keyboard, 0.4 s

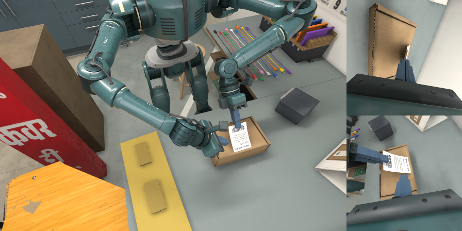R 136 587 300, 68 70 20, 27 0 -96, 0. L 192 586 369, 23 78 -58, 22 -62 -76, 0. Base. Camera 724, -6 81 58, 100 7 0

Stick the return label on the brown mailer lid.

R> d54 f34 w14 L> a4 f37 w16 z5
